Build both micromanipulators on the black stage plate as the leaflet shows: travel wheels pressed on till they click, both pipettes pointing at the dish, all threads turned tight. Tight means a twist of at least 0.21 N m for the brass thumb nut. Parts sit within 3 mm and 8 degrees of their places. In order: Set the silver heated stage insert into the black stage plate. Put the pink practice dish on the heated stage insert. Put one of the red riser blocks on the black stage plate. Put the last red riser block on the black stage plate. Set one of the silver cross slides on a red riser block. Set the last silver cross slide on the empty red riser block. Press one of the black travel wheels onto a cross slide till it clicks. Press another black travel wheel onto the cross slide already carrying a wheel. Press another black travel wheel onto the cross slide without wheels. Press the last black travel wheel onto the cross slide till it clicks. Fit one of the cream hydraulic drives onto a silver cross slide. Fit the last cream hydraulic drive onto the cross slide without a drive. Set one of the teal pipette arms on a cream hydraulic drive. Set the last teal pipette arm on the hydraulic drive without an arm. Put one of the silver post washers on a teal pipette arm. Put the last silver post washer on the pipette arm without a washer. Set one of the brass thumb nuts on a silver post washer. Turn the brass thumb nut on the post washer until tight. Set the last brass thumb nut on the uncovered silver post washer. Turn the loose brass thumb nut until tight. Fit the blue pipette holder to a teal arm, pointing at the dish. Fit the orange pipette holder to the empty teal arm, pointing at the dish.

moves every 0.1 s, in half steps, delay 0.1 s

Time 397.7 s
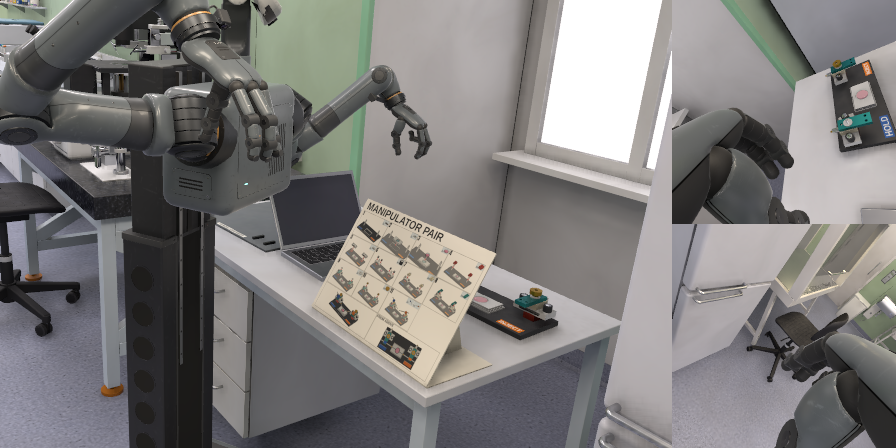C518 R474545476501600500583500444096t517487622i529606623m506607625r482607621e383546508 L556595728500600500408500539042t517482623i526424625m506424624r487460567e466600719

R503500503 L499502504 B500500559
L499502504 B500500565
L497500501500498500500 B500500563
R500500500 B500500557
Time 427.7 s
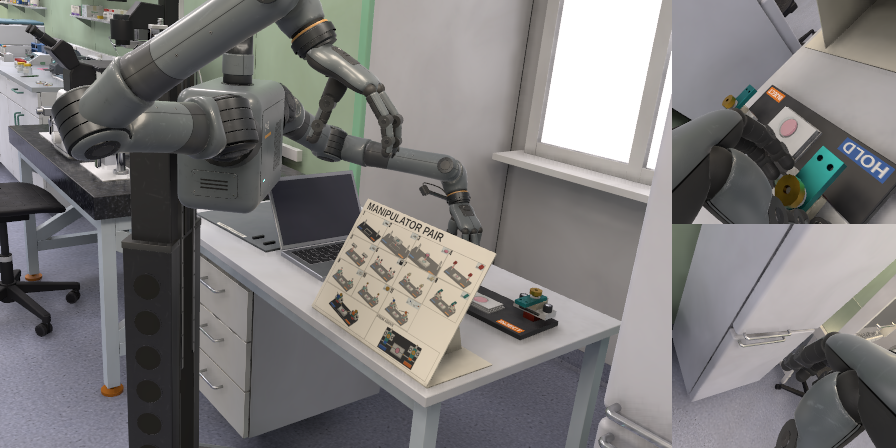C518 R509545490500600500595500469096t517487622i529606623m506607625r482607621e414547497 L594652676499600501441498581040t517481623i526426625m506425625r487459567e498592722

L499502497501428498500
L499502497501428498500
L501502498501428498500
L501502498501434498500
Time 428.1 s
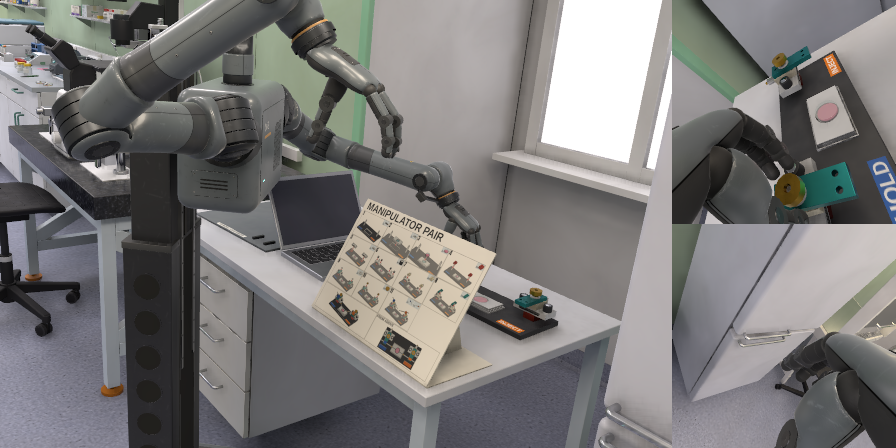C518 R509545490500600500595500469096t517487622i529606623m506607625r482607621e414547497 L594652676498600501411498545040t517481623i526426625m506425625r487459567e492596724

L501500498501460498500
hold
hold
hold
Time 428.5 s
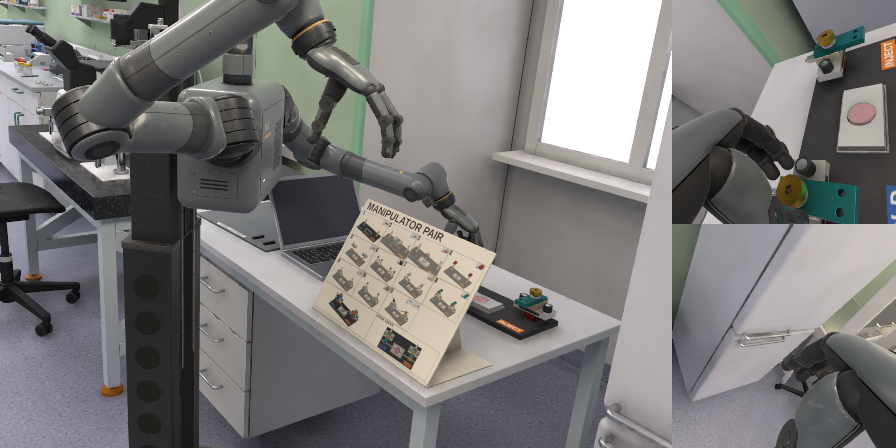C518 R509545490500600500595500469096t517487622i529606623m506607625r482607621e414547497 L595652676499600500402499522040t517481623i526426625m506425625r487459567e491599722

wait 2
L498502499
L497504501
hold
L500500500
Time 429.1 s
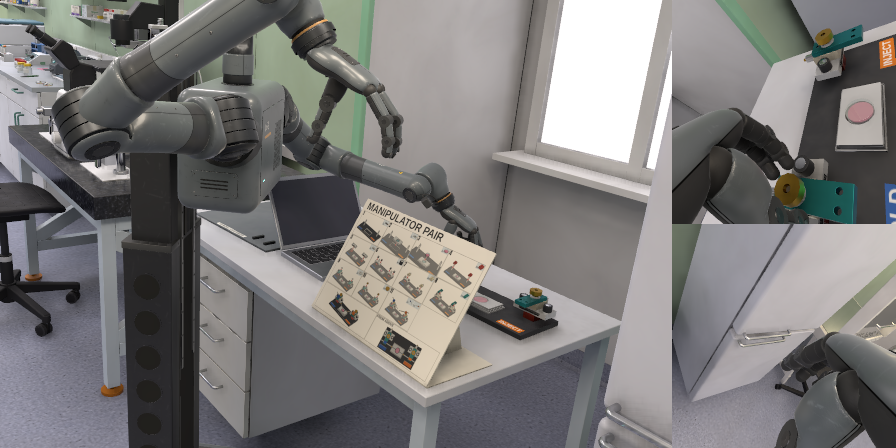C518 R509545490500600500595500469096t517487622i529606623m506607625r482607621e414547497 L594653676499600501402499522040t517481623i526426625m506425625r487459567e490599722

hold
Lt500497500i500504500m500503500
L503502499t500491500i499509500m500509500
L505504498t500489500i499512500m500512500
Lt500490500i499506500m500508500
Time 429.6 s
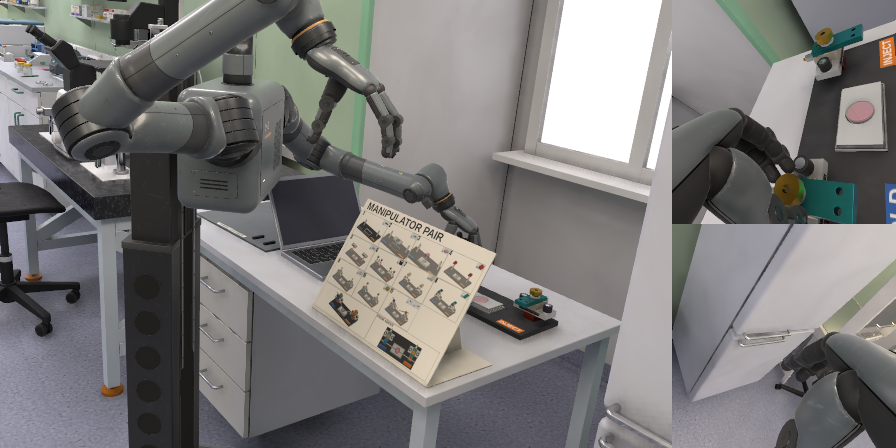C518 R509545490500600500595500469096t517487622i529606623m506607625r482607621e414547497 L595653675499600501402499522025t516475623i525434625m506433625r487459567e491600722

L501500498500506500500t500502500i500503500m500506500
L500500500500532500500t501491498i500506498m500504498r500500499
L500500500499560502500t503475492i499514496m500511495r500500497
L499500502497572501500t505462484i498520492m500516491
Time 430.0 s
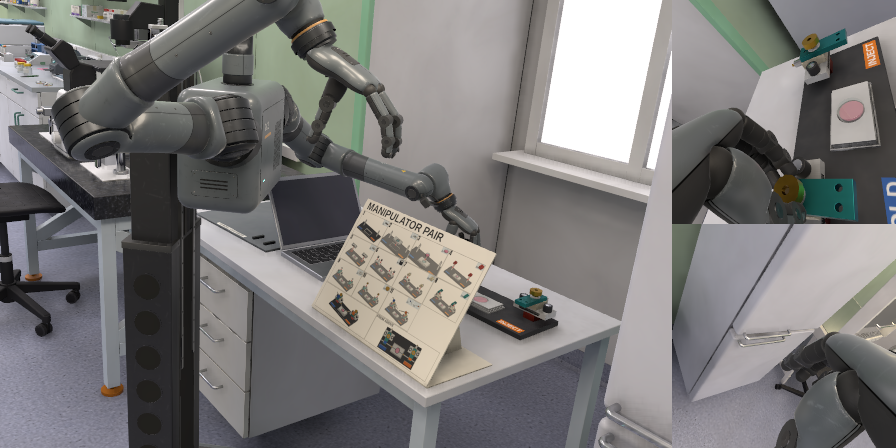C518 R509545490500600500595500469096t517487622i529606623m506607625r482607621e414547497 L595654675498600501413498550020t517473623i525436625m506437624r487459565e493595723

L497498501497572501500t504462484i498521492m500516492r500500497e530474500
L498498499497572501500i498522492m500516493r500500497
L498498499499574502500t504465485r500500497
L498496499500574500500t504471489i498518494m500513495r500500497
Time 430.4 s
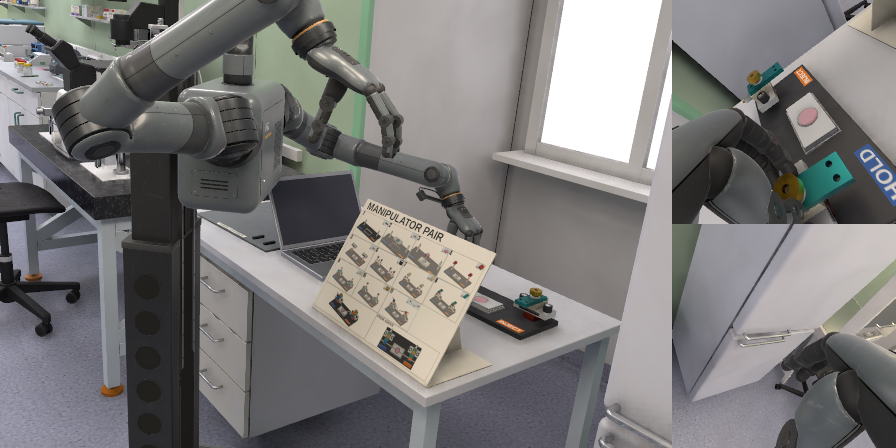C518 R509545490500600500595500469096t517487622i529606623m506607625r482607621e414547497 L595654676499600501451498587019t516472623i525435625m506438624r487459561e500591722

L498496499498574499500t503478493i499515495m500509496r500500497
L498496499497574501500t503480494i499514496m500508497
L498496499497574501500t502482495i499513496m500507497r500499497
L498496499500574500500t501482495
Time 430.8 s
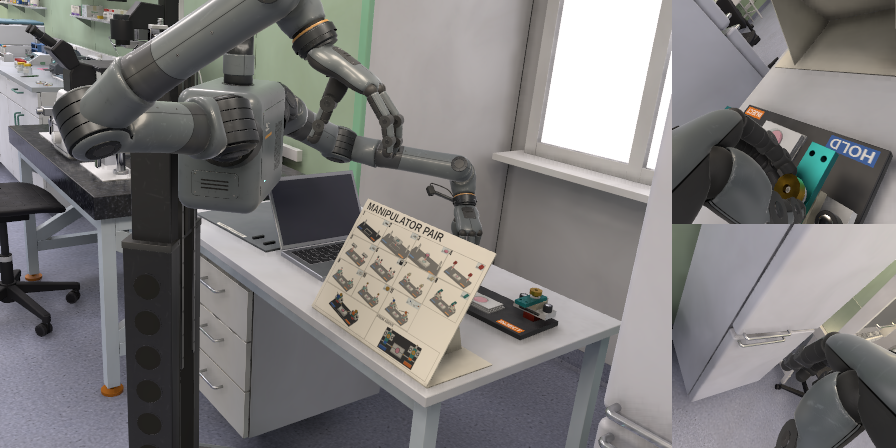C518 R510545490500600500595500469096t517487622i529606623m506607625r482607621e414547497 L595654676499600500504500600020t518473623i525435625m506438624r487459558e512591712

L498496499500572500500t500480494i499515496m500508497
L497496501500572500500t500477493i499516495r500499499
L499496502500574500500t500475491i499517494m500509496
L499496502500574500500
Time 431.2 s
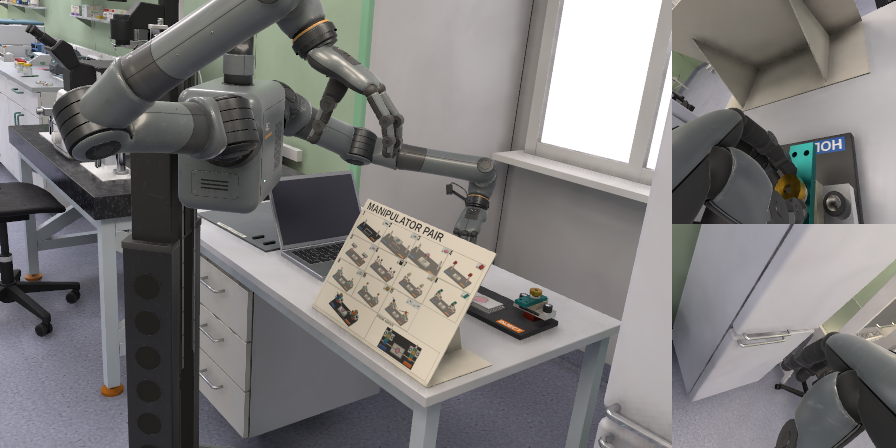C518 R510545490500600500595500469096t517487622i529606623m506607625r482607621e414547497 L595654675499600500549501587020t519473623i525435626m506438624r486458556e525588698

L498496504500574500500t499476492
L498496504500574500500
L498496504502568501500
L498496504502550501500
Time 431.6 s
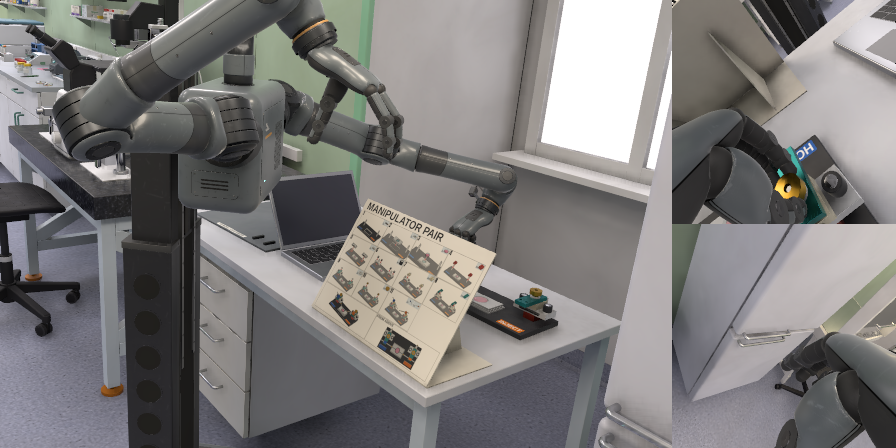C518 R510545490500600500595500469096t517487622i529606623m506607625r482607621e414547497 L595654675499600500589501546019t519472623i525435625m506438624r486457556e535583679

L498496504501534498500
L498494504501528498500t497477492m500508496e508494477
L497494505500526500500
L497496505502524501500e504492493
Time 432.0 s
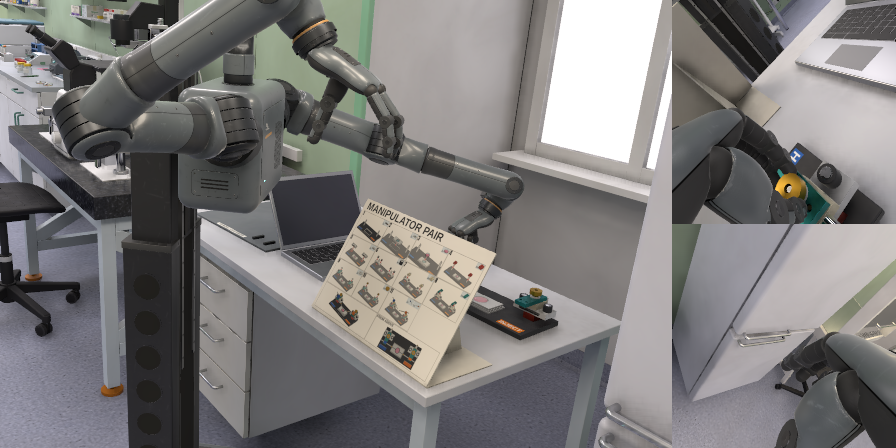C518 R510545490500600500595500469096t517487622i529606623m506607625r482607621e414546497 L595654675499600500596501530019t518472623i525435625m506438624r486457556e536581672

L498496504502526501500
L500496504500526500500e504496484
L500496504500524500500
L497498501500500500500
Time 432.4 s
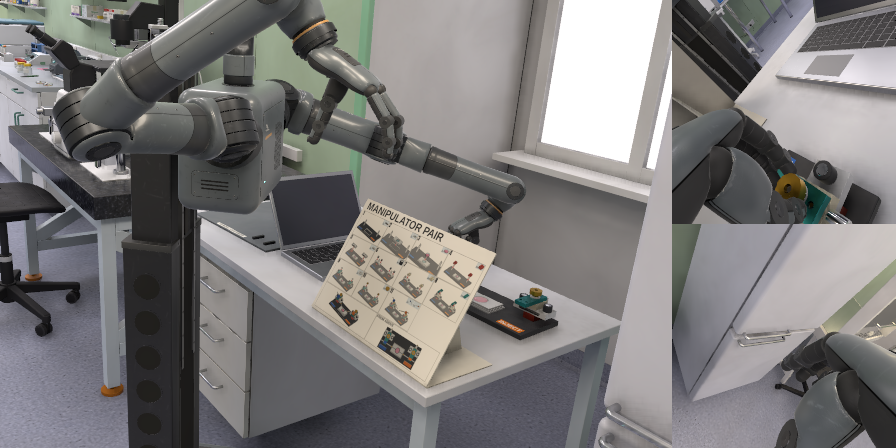C518 R510545490500600501595500469096t517487622i529606623m506607625r482607621e414547497 L595654675499600501599501512020t518473623i525435625m506438624r486457556e537580670

hold
hold
L499498502
hold
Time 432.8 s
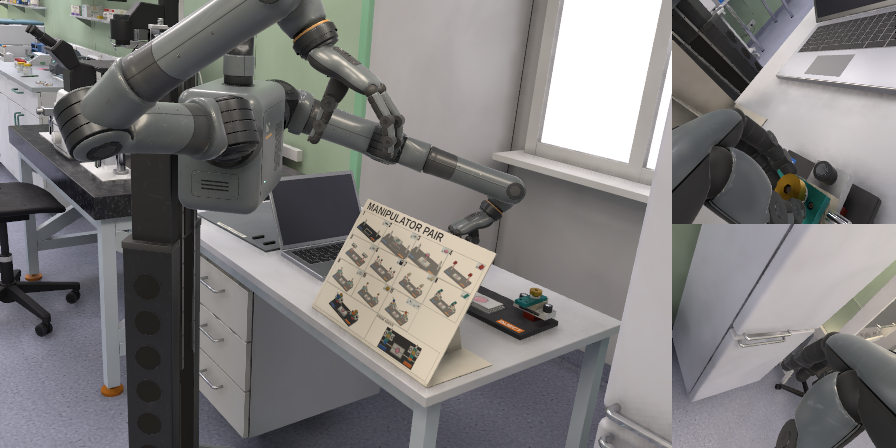C518 R510545490500600500595500469096t517487622i529606623m506607625r482607621e414547497 L594654675499600500599501517020t517473623i525435625m506438624r486457556e537580670

Lt498477492i499515495
Lt499489497i499508498m500504498
Lt500501500i500499500m500499500
hold
Lt500501500i500499500m500498500
Lt500501500i500498500m500499500
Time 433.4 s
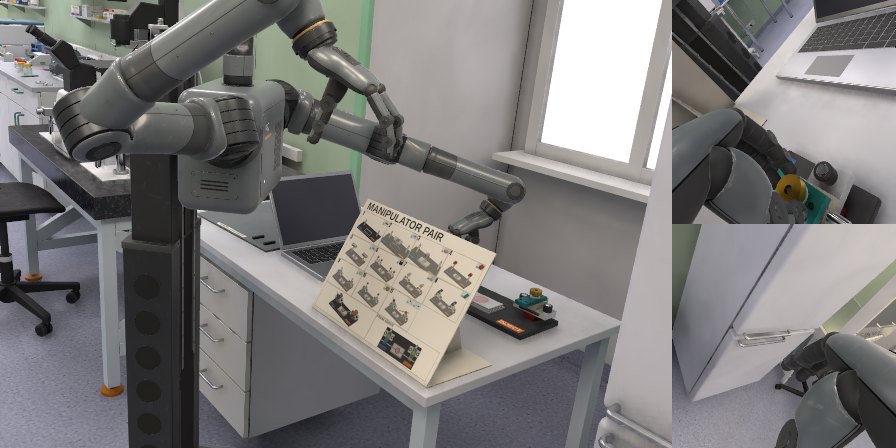C518 R509545490500600500595500469096t517487622i529606623m506607625r482607621e414547497 L594654675499600501599501516024t518475624i525434625m506436625r486457556e537580670

Lt500502500i500497500m500498500
Lt500508500i501491500m500490500r500501504
Lt499507500i501492499m500488499r500501505
Lt499504500i500495499m500492500r500501505
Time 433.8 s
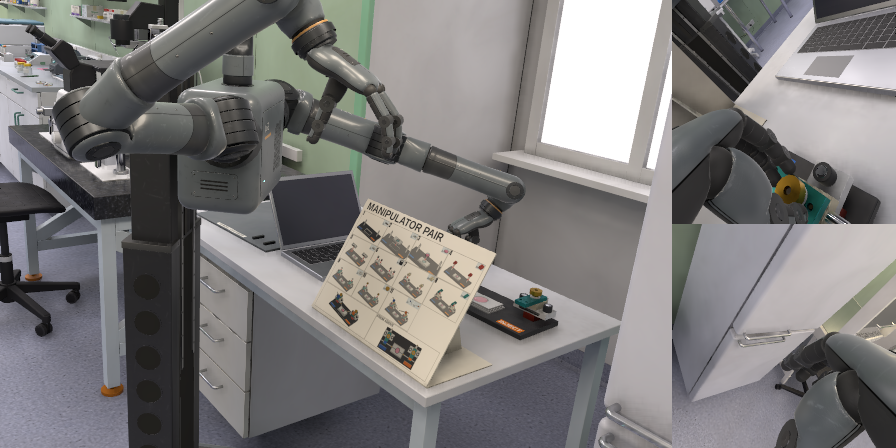C518 R509545490500600500595500469096t517487622i529606623m506607625r482607621e414547497 L594654676499600501599501516036t518480624i526427625m506429625r487458559e537580670

Lm500498500r500501505
Lt500499500m500501500r500501505
hold
L499500502r500500502
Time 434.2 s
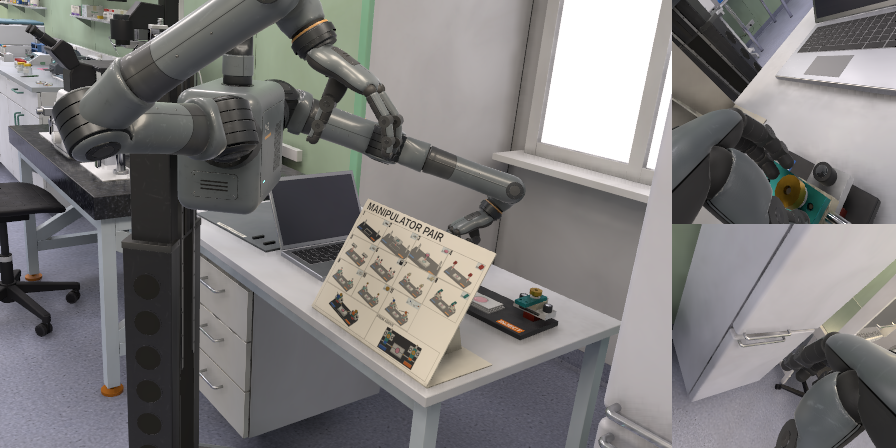C518 R509545490500600500595500469096t517487622i529606623m506607625r482607621e414547497 L594654675499600501599501516041t517482624i526425624m506424624r487460565e537580670

L500498504
L500496504e498500512
hold
hold
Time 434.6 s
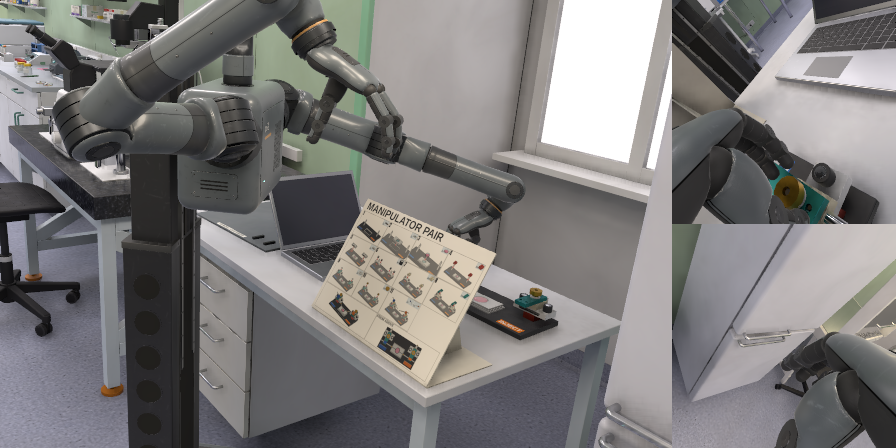C518 R509545490500600500595500469096t517487622i529606623m506607625r482607621e414547497 L594653676499600501599501516040t517481624i526425624m506425624r487459566e537580672

hold
hold
L499502497t500494500i499506500m500506500
L500504496t500488500i499511500m500511500e499500486
L499504497t500489500i499511500m500512500e501500485
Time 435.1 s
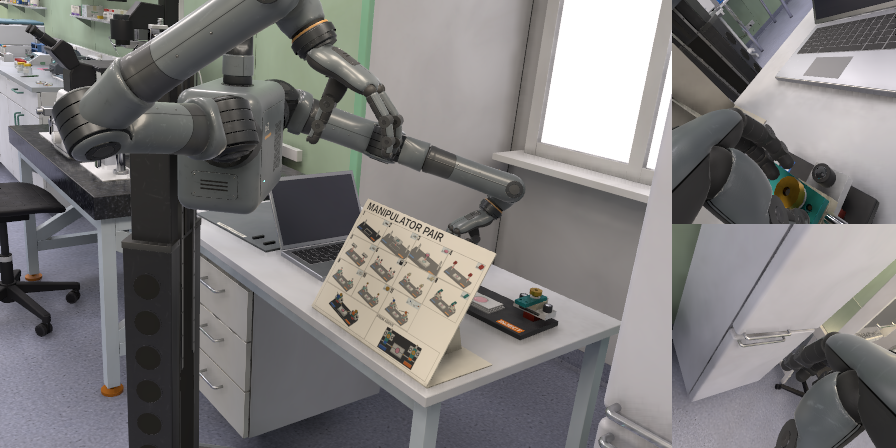C518 R509545490500600500595500469096t517487622i529606623m506607625r482607621e414547497 L594654676499600501599501516029t517476624i526430625m506430624r487459566e537580671

L501502498500504500500t500497500i500501500m500501500
L500502500500516500500t501485495i500504498m500503497r500500498
L502502501500530500500t503470488i499512495m500511494r500500497
L500502500499540502500t504462483i499517494m500516493
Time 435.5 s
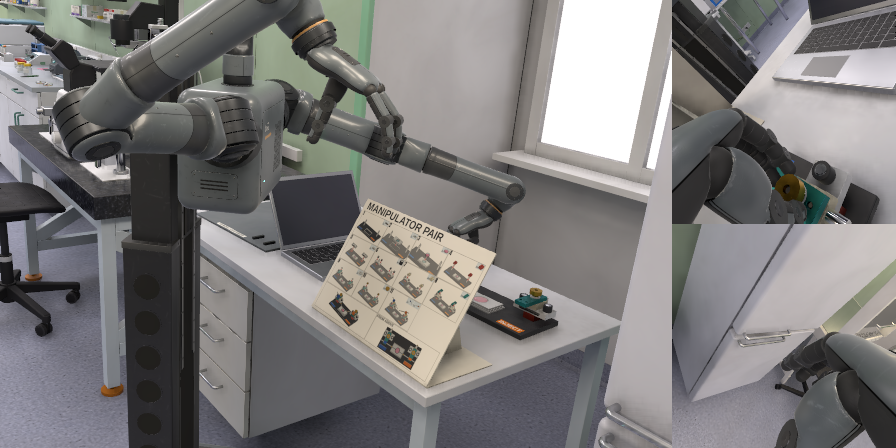C518 R509545490500600500595500469096t517487622i529606623m506607625r482607621e414547497 L595654676499600501600501508021t517472623i525435624m506434623r487459565e537581670

L498500499499538502500t503465484r500500497
L498500499500524500500t502464483i498519494m500518493r500500497
Lm500517493
L497500501t500464483i498520493r500500497
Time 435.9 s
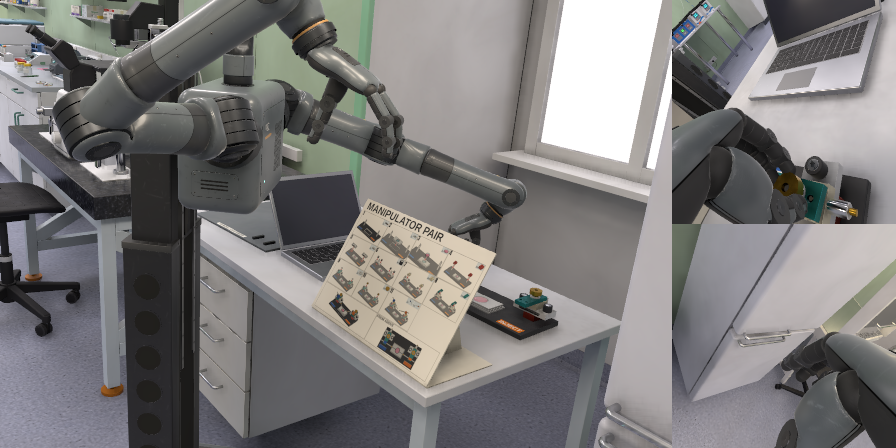C518 R509545490500600500595500469096t517487622i529606623m506607625r482607621e414547497 L595654675499600501599501487019t521470623i525435624m506436623r487459561e536582674

Lm500516493
Lt499465483i499518493m500515493r500499497
Lt499473489i499514495m500511495
Lt499490498i500505499m500504499r500500501
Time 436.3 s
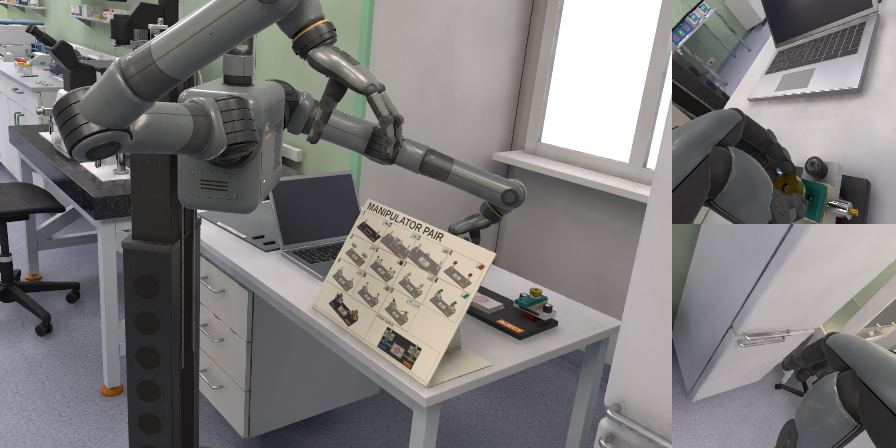C518 R509545490500600500595500469096t517487622i529606623m506607625r482607621e414547497 L595654675499600501599501487019t521471623i525435624m506436623r487459558e536582674

Lt500501500i500499500m500499500
Lt500501500i500499500
Lt500501500i500498500m500498500
Lt499501500i500498500m500498500
Lt499506499i501494500m500494500r500500501
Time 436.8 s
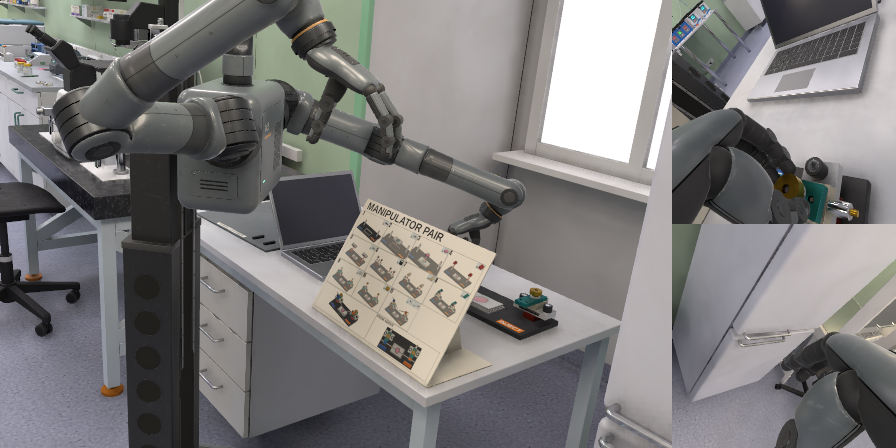C518 R509545490500600500595500469096t517487622i529606623m506607625r482607621e414547497 L595654676499600501599501487025t521474623i525432624m506433624r487459559e536582675

Lt497509500i501493501m500492501r500501504
Lt496508500r500501505
Lt497503500r500500505
L500498500
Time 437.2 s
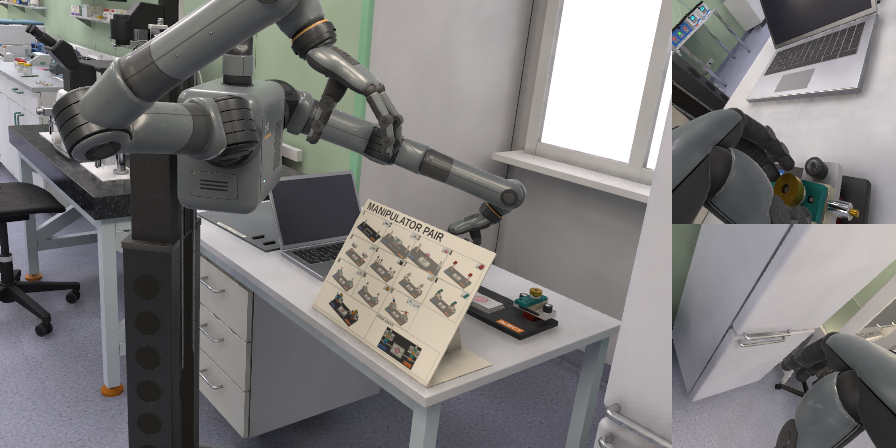C518 R509545490500600500595500469096t517487622i529606623m506607625r482607621e414547497 L595654676499600501599501487040t518482623i526426625m506426624r487460565e536582675

L499482502500498500500t499499500m500499500r500500502
L498470504500492500500
L495474518500476500500
L493482530500456500500
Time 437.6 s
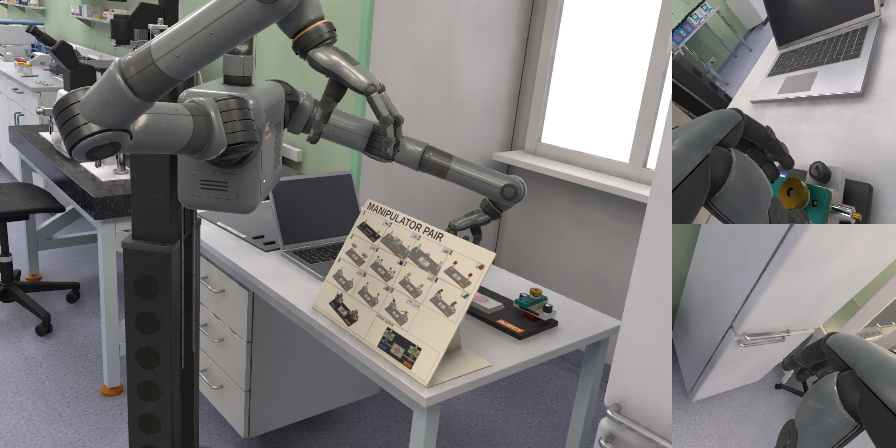C518 R509545490500600500595500469096t517487622i529606623m506607625r482607621e414547497 L594650677499600501600501495040t517481623i526425625m506425625r487460566e535580680

L493482539500440500500
L494478537498430499500e489484555
L494474533498426499500
L491470529500426500500
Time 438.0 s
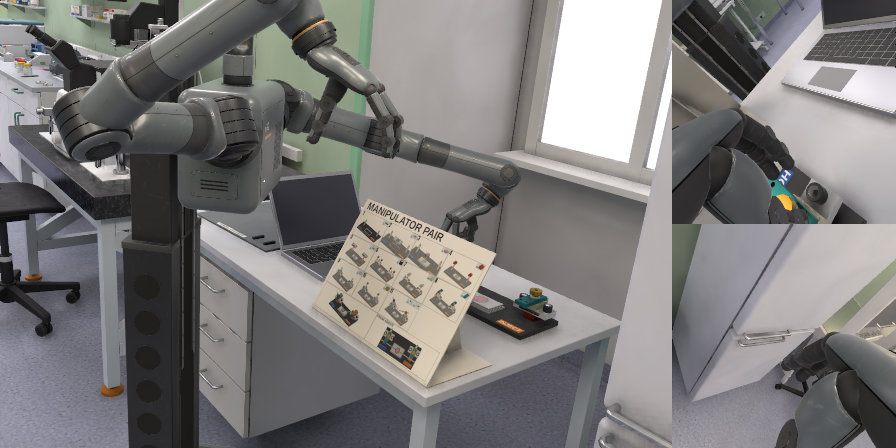C518 R510545490500600501595500469096t517487622i529606623m506607625r482607621e414547497 L593646684499600500593500537040t517481623i526425625m506425625r487460566e532578692

L488468523500424500500
L486468522500424500500
L483468520498426499500e434484594
L477468517498426499500
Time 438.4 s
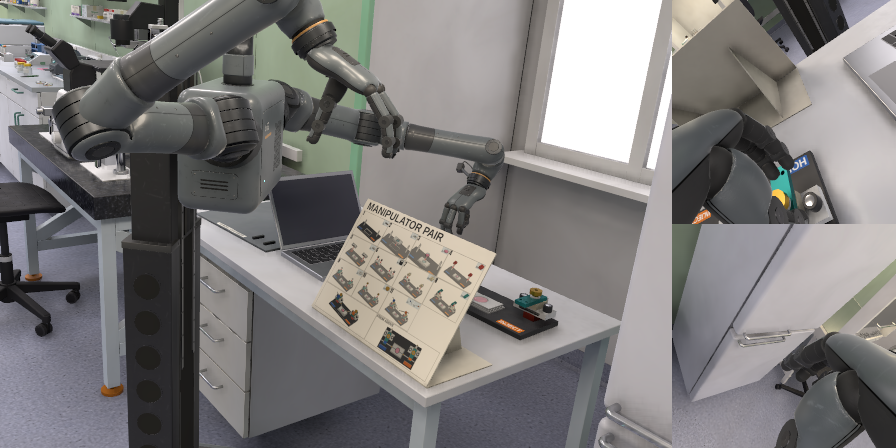C518 R509545490500600501595500469096t517487622i529606623m506607625r482607621e414547497 L591639689500600501559500581040t517481623i526425625m506425625r487460566e521576711

L470470514500428500500
L466472509497434501500
L466482505497452501500
L470492500498470499500
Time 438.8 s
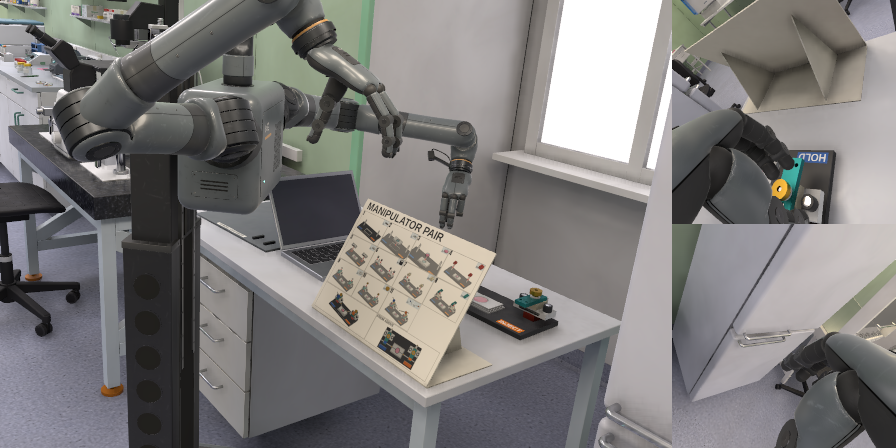C518 R509545490500600501595500469096t517487622i529606623m506607625r482607621e414547497 L585633692500600500512500599040t517481623i526425625m506425625r487460566e504569726

L483498498500486500500
L496500500500496500500
hold
hold
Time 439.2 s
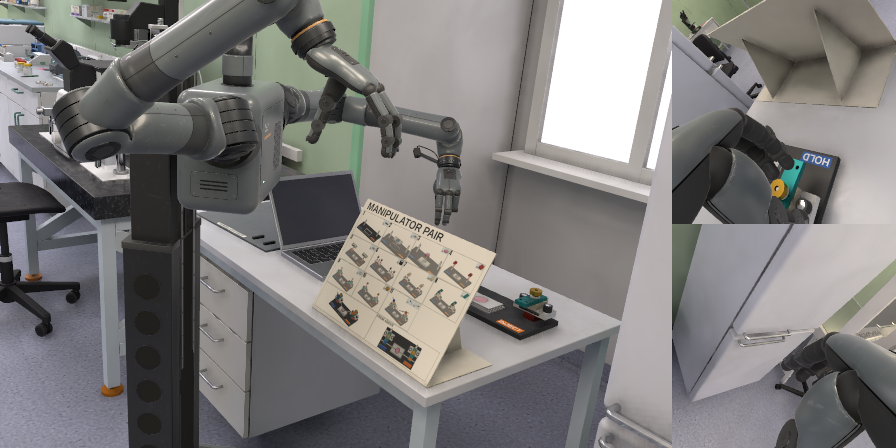C518 R509545490500600500595500469096t517487622i529606623m506607625r482607621e414547497 L582632692500600500502500600040t517481623i526425625m506425625r487460566e500567729

hold
hold
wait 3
L500498500
Le498522499
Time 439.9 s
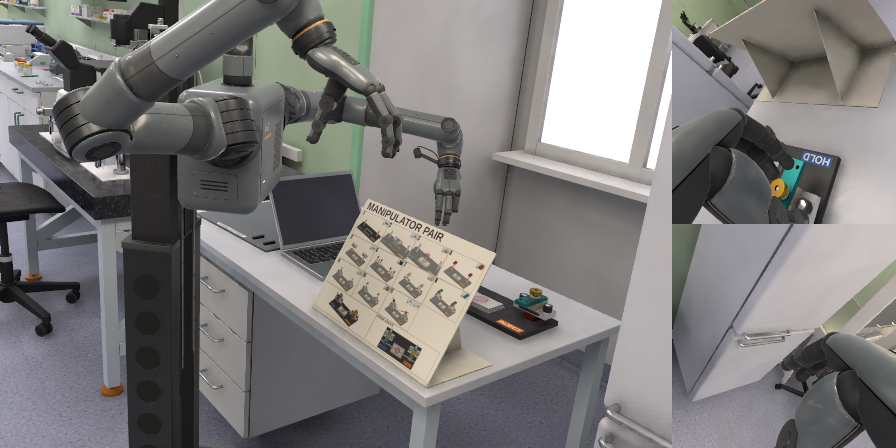C518 R509545490500600500595500469096t517487622i529606623m506607625r482607621e414547497 L582632692500600500502500600040t517481623i526425625m506425625r487460566e500567729

Le492544498
L500502500e491552495
Le493552492
Le495554488
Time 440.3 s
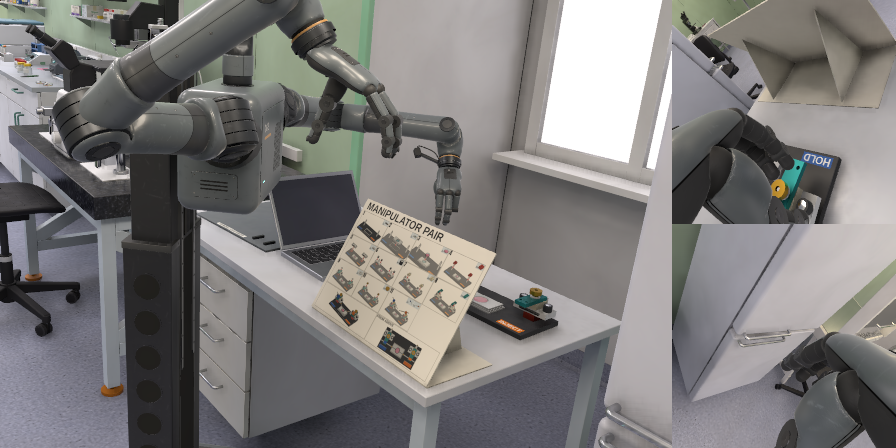C518 R509545490500600500595500469096t517487622i529606623m506607625r482607621e414547497 L582632692500600500502500600040t517481623i526425625m506425625r487460566e499577728

Le497554485
Le499554481
hold
hold
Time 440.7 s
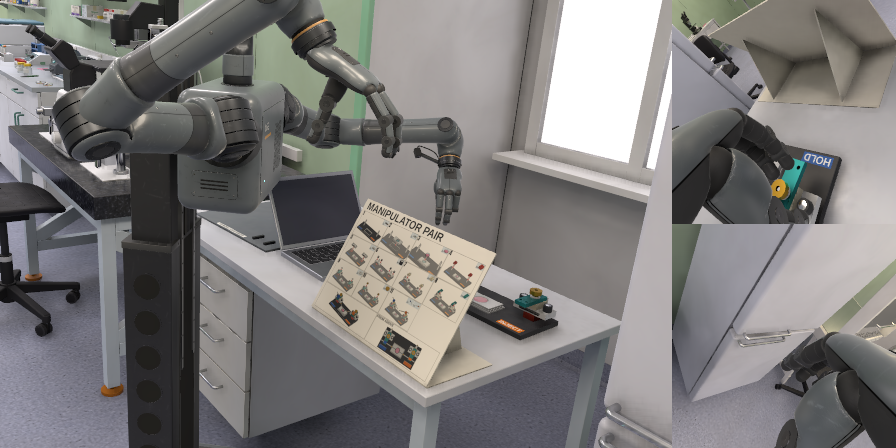C518 R509545490500600500595500469096t517487622i529606623m506607625r482607621e414547497 L582632692500600500502500600040t517481623i526425625m506425625r487460566e498587725

hold
L500500500
hold
L498498504t500498500i500505499m500503500
L495490518t500495500m500505500
